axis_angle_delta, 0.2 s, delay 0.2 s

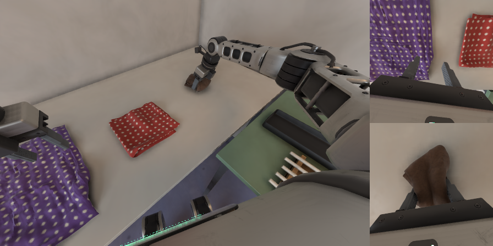R 638 -259 821, 28 18 -94, 53 -85 0, 62. L 337 245 941, 12 2 -99, 20 -98 1, 55. Base. Head -17 52. Camera 112 -22 1213, 59 -18 -78, -30 -96 0

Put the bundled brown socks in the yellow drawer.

right position: -0.5 0.2 2.2; rotation: -0.96 0.29 0.03 0.4; gripper: 6.2
left position: 0.0 0.0 0.0
